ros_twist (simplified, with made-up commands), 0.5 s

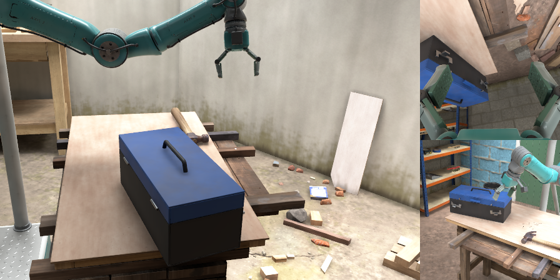R 1067 -225 288, 2 -37 -93, 97 -22 11, 96. Camera 677 -1425 627, 23 89 -40, 97 -23 5

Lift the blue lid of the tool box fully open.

twist: {linear: {x: -0.135, y: -0.198, z: -0.041}, angular: {x: -0.18, y: 0.11, z: 0.29}}
gripper: {position: 0.056}
